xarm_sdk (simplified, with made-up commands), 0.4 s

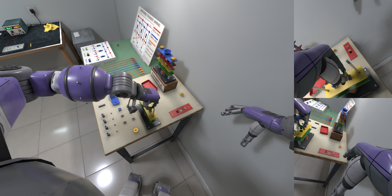R 329 -249 201, -8 16 -99, 91 42 0, 96, tips 15 -12 123, 21 106 124, 4 106 125, -13 107 122. L 370 79 129, 0 0 -100, -66 75 0, 0, tips 15 -36 124, 16 -60 125, 6 -44 63, -10 -42 56. Base. Camera 93 19 605, 56 16 -82, 27 -96 0
right.set_servo_cartesian([328.6, -248.8, 201.0, -179.8, -9.9, 115.0])
right.set_gripper_position(850)
right.move_thumb(15.0, -12.1, 123.1)
right.move_index(21.1, 105.7, 124.2)
right.move_middle(4.0, 106.3, 125.3)
right.move_ring(-12.5, 106.7, 121.6)
left.set_servo_cartesian([369.5, 78.7, 128.8, 179.7, -0.1, -138.8])
left.set_gripper_position(4)
left.move_thumb(15.1, -36.4, 124.1)
left.move_index(15.6, -59.7, 125.4)
left.move_middle(6.4, -43.9, 62.9)
left.move_ring(-10.0, -42.3, 56.3)
base.move(0.0, 0.0, 0.0)

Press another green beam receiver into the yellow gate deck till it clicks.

right.set_servo_cartesian([328.7, -248.7, 201.1, -179.9, -10.0, 115.0])
right.move_thumb(14.9, -12.0, 123.1)
right.move_index(21.1, 105.6, 124.3)
right.move_ring(-12.6, 106.7, 121.6)
left.set_servo_cartesian([369.6, 78.9, 124.3, 179.9, 0.0, -138.8])
left.set_gripper_position(2)
left.move_thumb(17.0, -53.2, 117.7)
left.move_index(18.3, -43.1, 119.4)
left.move_middle(6.3, -43.9, 62.8)
left.move_ring(-9.9, -41.5, 56.7)
base.move(-0.1, 0.0, 0.0)
